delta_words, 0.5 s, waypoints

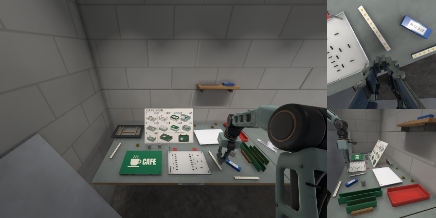R 361 596 443, 1 100 0, 99 -1 -15, 21. Base. Head 37 29. Camera 721, 0 49 87, 100 0 0

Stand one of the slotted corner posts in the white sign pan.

R left 203 up 15 near 10 ccw 5 close 21
